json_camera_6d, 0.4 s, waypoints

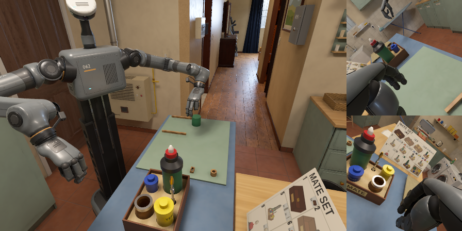R -297 185 579, 4 89 46, 89 17 -42, 5, tips 16 36 124, 24 58 125, 6 58 125, -13 40 66. L 111 -26 1084, 2 90 43, 42 -40 82, 76, tips 17 0 123, 28 -93 125, 6 -93 125, -13 -40 66. Base. Camera 663, -4 -89 -46
{"right": {"position": [-0.297, 0.185, 0.579], "rotation": [0.456, -0.423, 0.783, 0.889, 0.175, -0.423], "gripper": 0.005, "thumb": [0.016, 0.036, 0.124], "index": [0.024, 0.058, 0.125], "middle": [0.006, 0.058, 0.125], "ring": [-0.013, 0.040, 0.066]}, "left": {"position": [0.111, -0.026, 1.084], "rotation": [-0.907, -0.161, 0.389, 0.420, -0.399, 0.815], "gripper": 0.076, "thumb": [0.017, 0.000, 0.123], "index": [0.028, -0.093, 0.125], "middle": [0.006, -0.093, 0.125], "ring": [-0.013, -0.040, 0.066]}, "base": [0.000, 0.000, 0.000]}

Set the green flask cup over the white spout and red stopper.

{"right": {"position": [-0.297, 0.185, 0.579], "rotation": [0.456, -0.422, 0.784, 0.889, 0.175, -0.423], "gripper": 0.005, "thumb": [0.017, 0.036, 0.124], "index": [0.025, 0.058, 0.125], "middle": [0.006, 0.057, 0.125], "ring": [-0.013, 0.041, 0.067]}, "left": {"position": [0.154, -0.030, 1.241], "rotation": [-0.955, -0.101, 0.280, 0.295, -0.450, 0.843], "gripper": 0.076, "thumb": [0.017, 0.000, 0.123], "index": [0.028, -0.092, 0.124], "middle": [0.006, -0.094, 0.125], "ring": [-0.013, -0.040, 0.066]}, "base": [0.000, 0.000, 0.000]}
